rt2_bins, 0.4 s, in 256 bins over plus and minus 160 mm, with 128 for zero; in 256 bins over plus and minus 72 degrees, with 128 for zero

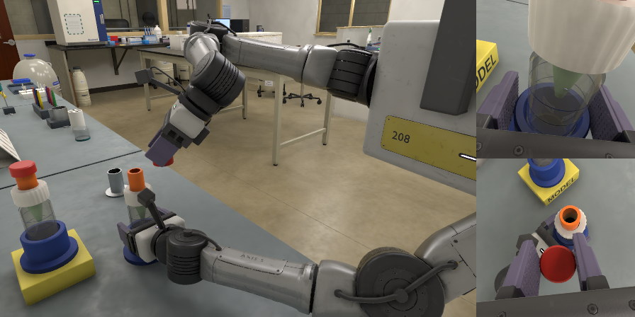R 495 -294 244, 60 -28 -75, -42 -91 1, 38. L 535 -341 68, 17 -98 -13, -98 -18 0, 76. Base. Camera 660 234 467, -50 -77 -41, -84 55 -1

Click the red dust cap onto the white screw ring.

0 141 114 119 128 128 132 254 128 128 128 128 128 128 77 128 128 128
